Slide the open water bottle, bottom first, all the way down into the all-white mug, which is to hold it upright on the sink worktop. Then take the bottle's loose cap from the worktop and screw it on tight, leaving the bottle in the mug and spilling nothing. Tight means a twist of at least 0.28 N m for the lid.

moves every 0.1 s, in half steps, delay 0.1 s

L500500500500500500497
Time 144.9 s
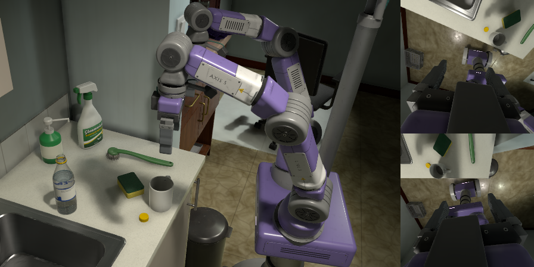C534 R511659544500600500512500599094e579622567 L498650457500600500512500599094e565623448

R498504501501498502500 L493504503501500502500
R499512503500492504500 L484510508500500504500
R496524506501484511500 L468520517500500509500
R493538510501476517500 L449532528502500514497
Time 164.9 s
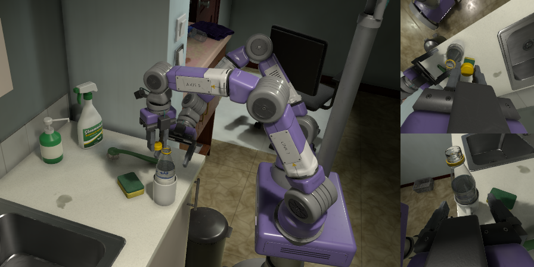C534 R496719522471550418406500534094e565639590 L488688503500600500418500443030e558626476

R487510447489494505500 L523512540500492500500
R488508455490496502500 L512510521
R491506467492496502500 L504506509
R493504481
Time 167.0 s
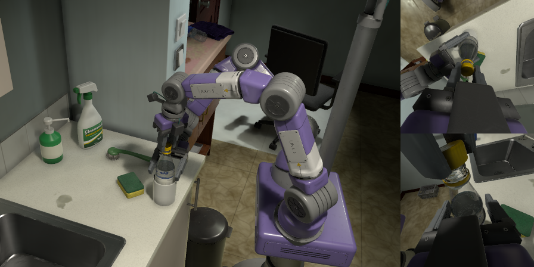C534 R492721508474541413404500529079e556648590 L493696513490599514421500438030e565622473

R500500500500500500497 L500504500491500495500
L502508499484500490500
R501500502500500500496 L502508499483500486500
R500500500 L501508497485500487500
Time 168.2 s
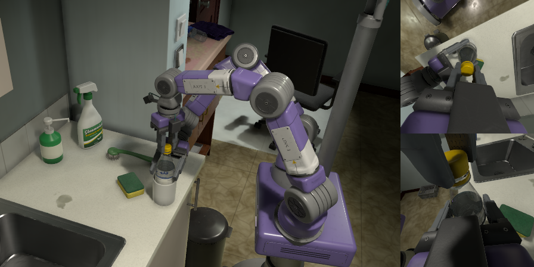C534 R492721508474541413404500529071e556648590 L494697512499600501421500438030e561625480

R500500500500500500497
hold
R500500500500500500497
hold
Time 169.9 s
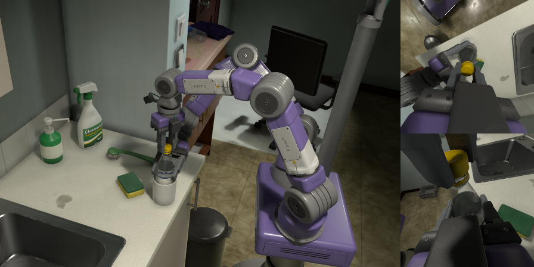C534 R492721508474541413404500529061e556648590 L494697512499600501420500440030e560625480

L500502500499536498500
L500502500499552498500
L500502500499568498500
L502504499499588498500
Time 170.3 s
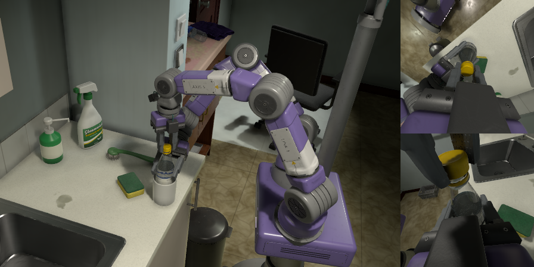C534 R492721508474541413404500529061e556648590 L494697512500600500408500462030e560626479

L501504497499602498500
L499504498497608499500
L499504498497610499500
L499504498497612499500
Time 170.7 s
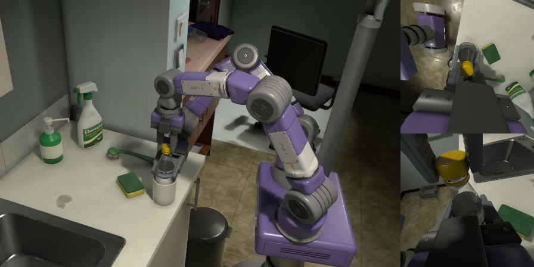C534 R492721508474541413404500529061e556648590 L494697512500600501405499531030e558626475

L499504498498612501500
L499504498498612501500
L499504498498612501500
L497504499498612501500
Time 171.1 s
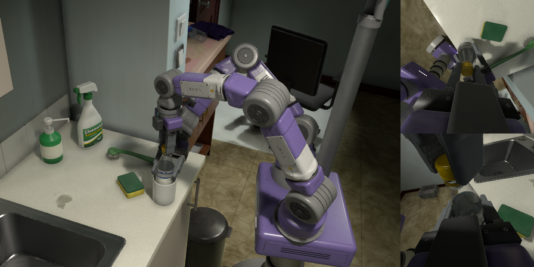C534 R492721508473541413404500529061e556648590 L494698512500600501457499590030e556627471

L497504499498612501500
L497504499498612501500
L497504499498612501500
L497504499501612502500
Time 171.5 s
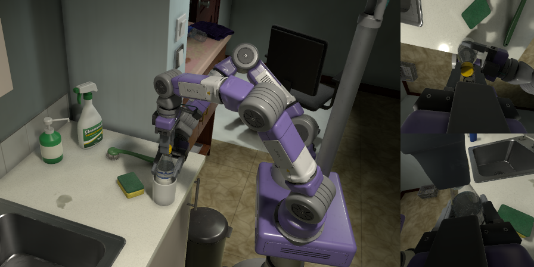C534 R492721508473541413404500529061e556648590 L494698512501600500537499593030e553628468

L497502499501612502500
L498502501501612502500
L498502501501612502500
L498502501501612502500
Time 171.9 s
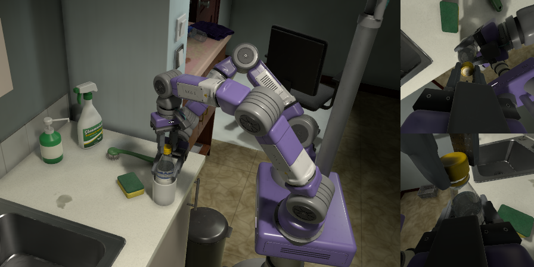C534 R492721508473541413404499529061e556648590 L494698512501600500593499536030e551630465

L498502501501610502500
L498502501501598502500
L498502501502584499500
L498502501502570499500
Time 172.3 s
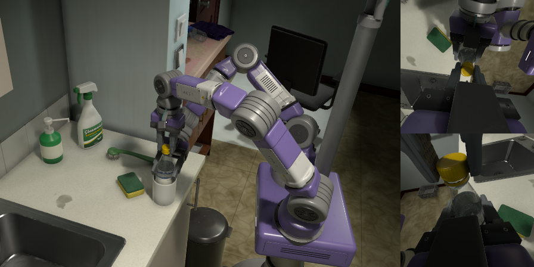C534 R492721508473541413404499529061e556648590 L494698512500600499592500460030e549631463

L498502501503558501500e491508484
L500502500503546501500
L500502500502534499500
L499502503502526499500
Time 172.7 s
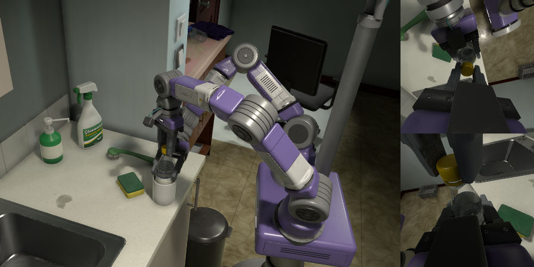C534 R492721508473541413404499529061e556648590 L494698512500600499566500425030e547633460

L499502503502520499500
L501502502502518499500
L501502502502518499500
hold
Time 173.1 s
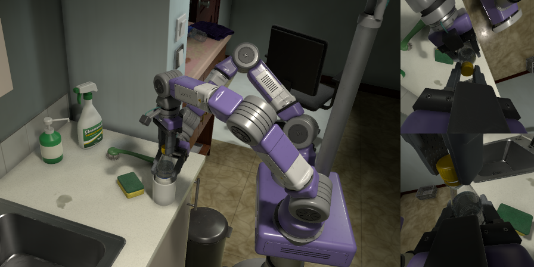C534 R492721508471541414405500532061e556648591 L494698512500600500557500418030e547633460

L500502500500512500500
R500500500500500500500 L500500500500500500500
R500500500500500500506
hold
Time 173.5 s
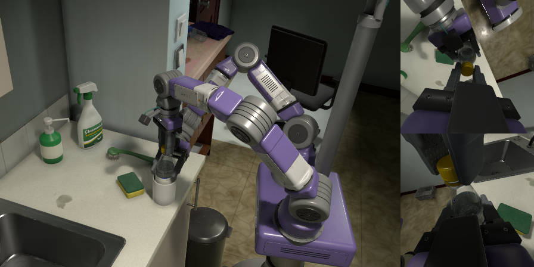C534 R492721508469541414406499534062e557648591 L494698512500600499555499417030e546633460

hold
hold
R500500500499498498528 L500500500500500500530
hold
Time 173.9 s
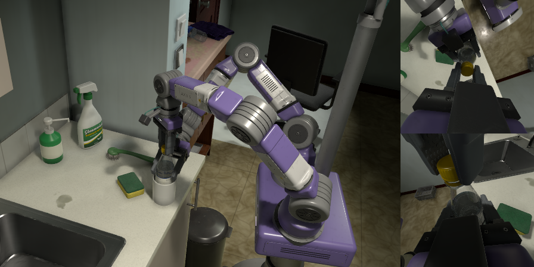C534 R492721508470541414406499533062e557648591 L494698512500600500555500417030e547633460

hold
hold
L500500500502500499500
hold
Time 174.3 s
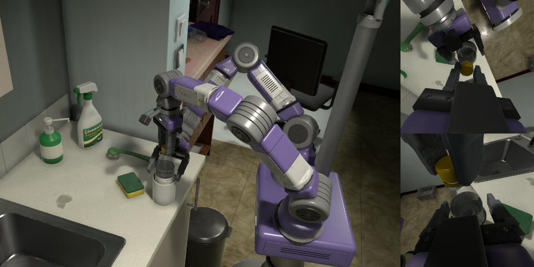C534 R492721508471541414405500532090e556648591 L494698512500600500555500417040e547633460

hold
hold
R503498507 L502490499
R507494519 L507476497
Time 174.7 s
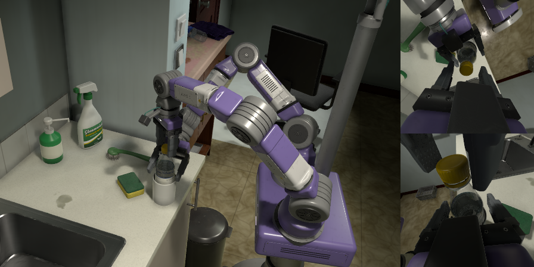C534 R492721508471541414405500532090e556648591 L494698512500600500555500417060e547633460

R511490539 L519452493
R517484556 L530434488
R522480571 L540422482
R523478580 L547422478
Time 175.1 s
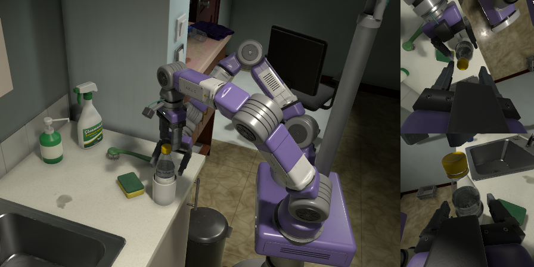C534 R494719516471541414405500532090e561645593 L497689511500600500555500417060e551630458

R523478580 L544436480
R523480573 L535452486
R517484561 L520472491
R512488545 L509486496
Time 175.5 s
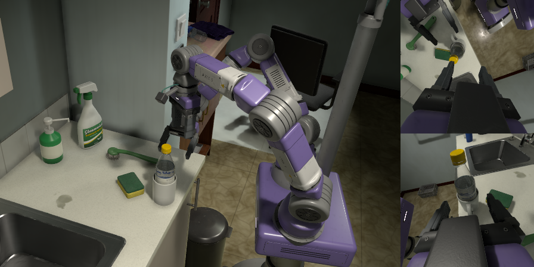C534 R500714532470541414405500533090e571640596 L506675507500600500555500417060e559625455

R508492527
R504496514
hold
hold
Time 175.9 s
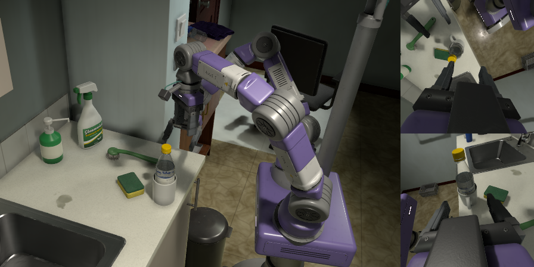C534 R502712539471541414405500532090e574638597 L507673506500600500555500417060e560625454

hold
hold
hold
hold
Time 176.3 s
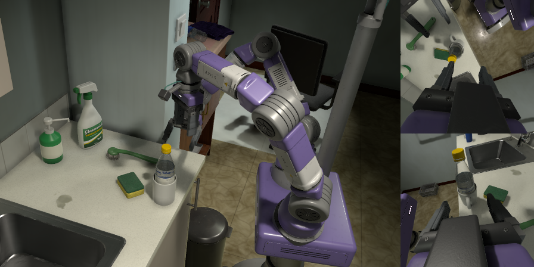C534 R502712539471541414405500532090e574638597 L507673506500600500555500417060e560625454

hold
hold
hold
hold
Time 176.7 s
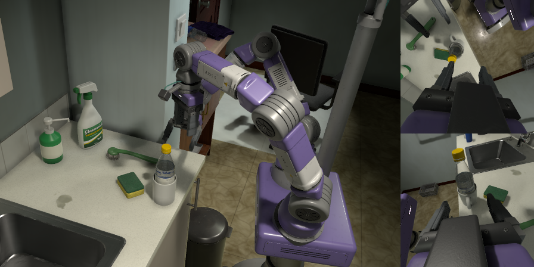C534 R501712539471541414405500532090e574638597 L507673506500600500555500417060e560625454

done
